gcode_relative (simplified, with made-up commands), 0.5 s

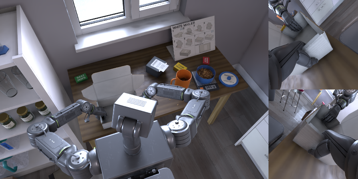R 451 -155 24, 1 0 -100, 5 100 0, 4, tips 13 29 103, 17 45 105, 5 46 105, -10 46 102, -23 47 92. L 458 104 27, 0 11 -99, 2 99 11, 4, tips 14 -33 103, 19 -49 105, 4 -50 104, -10 -50 102, -23 -50 91. Base. Camera -223 55 1261, 55 -15 -82, -31 -95 -3

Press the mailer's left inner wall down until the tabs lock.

T1 G91 G1 X0.0 Y0.0 Z0.0 A0.0 B0.0 C0.0 S0.0
T1 M100 (ring) -0.4 -1.1 -0.6
T2 G91 G1 X-0.7 Y5.0 Z2.9 A-8.6 B0.1 C0.2 S0.0
T2 M100 (little) 0.7 1.0 0.0
